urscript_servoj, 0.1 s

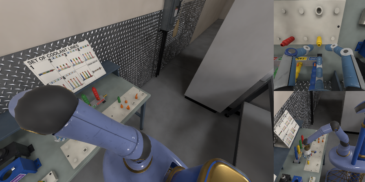R joints -46 26 -26 109 14 48 -47, 451 183 116, 0 0 -100, 50 87 0, 38, tips 0 -27 147, 23 13 146, -24 14 146. Torso joints 531. Base. Camera -9 90 729, 43 -52 -74, -77 -64 0
servoj([-0.8015, 0.4472, -0.4480, 1.9025, 0.2512, 0.8444, -0.8232])
rq_move(186)
set_thumb([0.000, -0.027, 0.147])
set_index([0.023, 0.013, 0.146])
set_middle([-0.024, 0.014, 0.146])
set_torso([0.531])
set_base([0.000, 0.000, 0.0000])

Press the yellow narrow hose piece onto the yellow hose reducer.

servoj([-0.7943, 0.4543, -0.4427, 1.9037, 0.2595, 0.8382, -0.8310])
rq_move(185)
set_thumb([0.000, -0.028, 0.147])
set_middle([-0.024, 0.013, 0.147])
set_base([0.000, 0.000, -0.0004])
